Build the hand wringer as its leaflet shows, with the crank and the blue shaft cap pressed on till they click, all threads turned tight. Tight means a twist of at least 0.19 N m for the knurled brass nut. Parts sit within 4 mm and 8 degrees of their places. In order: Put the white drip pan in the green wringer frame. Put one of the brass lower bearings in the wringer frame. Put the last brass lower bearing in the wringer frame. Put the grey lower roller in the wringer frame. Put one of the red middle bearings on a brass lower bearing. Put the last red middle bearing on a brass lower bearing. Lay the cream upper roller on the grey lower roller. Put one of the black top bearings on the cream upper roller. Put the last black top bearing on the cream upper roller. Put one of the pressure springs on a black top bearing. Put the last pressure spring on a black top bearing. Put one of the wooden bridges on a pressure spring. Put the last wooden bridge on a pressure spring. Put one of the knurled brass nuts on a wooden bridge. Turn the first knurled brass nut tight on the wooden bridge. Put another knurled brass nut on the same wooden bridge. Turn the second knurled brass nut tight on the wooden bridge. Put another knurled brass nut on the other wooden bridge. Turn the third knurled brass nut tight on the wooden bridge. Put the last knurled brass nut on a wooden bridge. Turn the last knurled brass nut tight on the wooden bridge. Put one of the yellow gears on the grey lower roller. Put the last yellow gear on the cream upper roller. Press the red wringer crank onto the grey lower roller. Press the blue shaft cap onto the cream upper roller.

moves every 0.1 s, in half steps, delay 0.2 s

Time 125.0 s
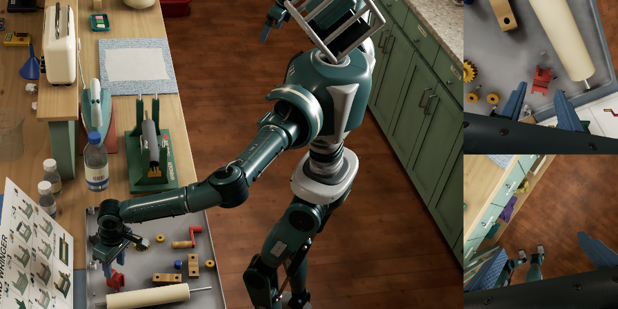C541 R564777740477597513549500587110e643742763 L457841515500600500451500413043e527760522

L500522500502500501500
L500512500
hold
hold
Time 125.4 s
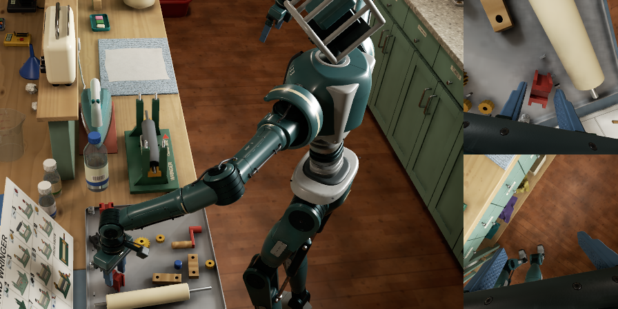C541 R564777740477597513549500587110e643742763 L457847515500600500451500413043e525760524

L499500502500500500475
hold
L500500500
hold
